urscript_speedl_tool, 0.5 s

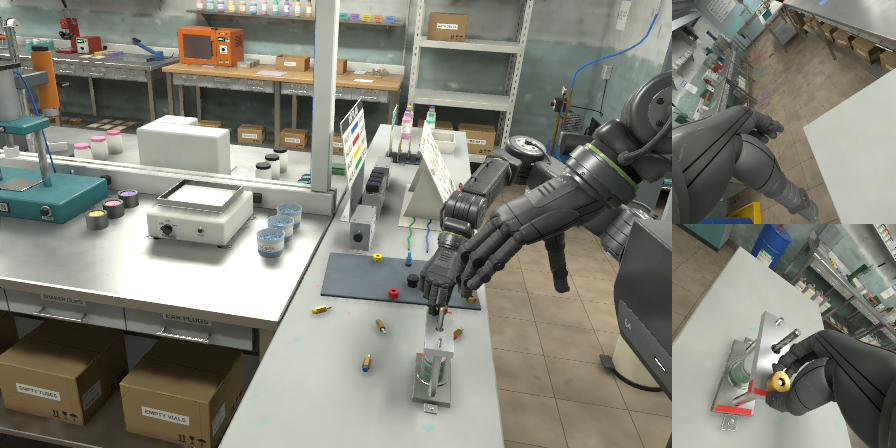R 238 577 901, 0 100 0, -55 1 -83, 21, tips 13 23 105, 20 56 106, 6 57 106, -8 33 55, -17 33 50. L 190 264 466, 0 100 0, 100 0 -3, 81, tips 13 10 103, 18 -89 104, 3 -90 105, -11 -90 102, -24 -88 86. Base. Camera 719, 2 41 91, 100 -5 0

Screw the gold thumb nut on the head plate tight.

speedl(in_tool([0.000, 0.000, 0.000, 0.00, -0.01, 1.38]), a=5) # right
rq_move(243) # right
set_thumb([0.002, 0.015, -0.007]) # right
set_index([-0.002, -0.007, -0.004]) # right
set_middle([0.000, -0.007, -0.003]) # right
set_ring([0.000, 0.001, -0.008]) # right
set_little([0.001, 0.000, -0.008]) # right
speedl(in_tool([0.000, 0.001, 0.000, 0.00, 0.00, 0.00]), a=5) # left
rq_move(0) # left
set_thumb([0.000, 0.000, 0.000]) # left
set_index([0.000, 0.000, 0.000]) # left
set_middle([0.000, 0.000, 0.000]) # left
set_ring([0.000, 0.000, 0.000]) # left
set_little([0.000, 0.000, 0.000]) # left
set_base([0.000, 0.000, 0.000])
